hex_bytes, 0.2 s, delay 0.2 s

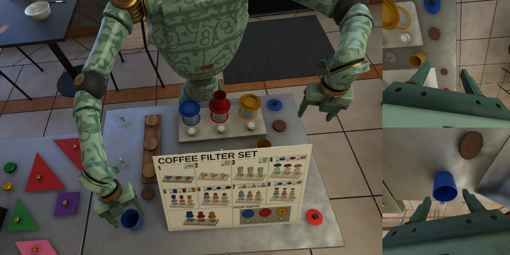R -267 764 143, 15 93 -34, 91 0 41, 76. L 327 641 413, 0 100 1, 97 1 -24, 72. Base. Camera 838, -8 85 52, 100 9 0

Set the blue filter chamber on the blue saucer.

80F7FF83C7FD8097FE66380080080080080080058C800800800
